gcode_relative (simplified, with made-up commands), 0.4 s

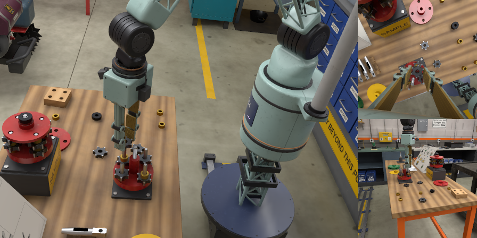R 641 418 152, 0 0 -100, -50 -87 0, 42. Camera 615 1255 924, -11 -77 -63, -99 4 13

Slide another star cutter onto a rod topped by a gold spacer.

G91 G1 X0.8 Y0.0 Z-17.4 A0.0 B0.0 C0.0 S32.2
